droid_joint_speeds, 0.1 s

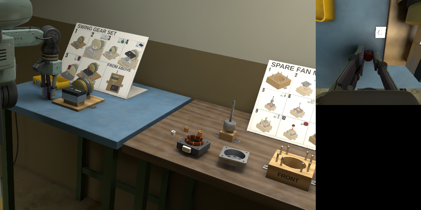R joints -78 98 83 108 -100 -94 -30, 657 188 25, 0 0 -100, -2 -100 0, 18. Torso joints 584. Base. Camera -435 -844 554, 84 41 -34, 47 -88 10

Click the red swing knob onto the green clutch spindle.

[0.02, 0.07, -0.04, 0.00, -0.08, -0.02, -0.03, 1.00, 0.006, 0.000, 0.000, 0.00]
